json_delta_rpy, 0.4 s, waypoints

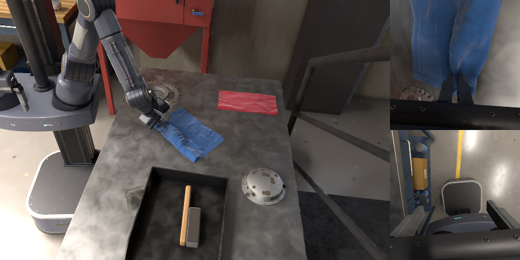R 373 58 245, 0 0 -100, 0 -100 0, 110. L 213 534 24, -32 36 -87, 59 -65 -49, 7. Camera 1137 570 903, -71 7 -70, 5 100 4

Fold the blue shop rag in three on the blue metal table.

{"right": {"position": {"x": -0.1, "y": -0.1, "z": 0.1}}, "left": {"position": {"x": 1.3, "y": -0.7, "z": -0.5}, "rotation": {"roll": -0.4, "pitch": -0.2, "yaw": 0.1}, "grip": 0.24}}
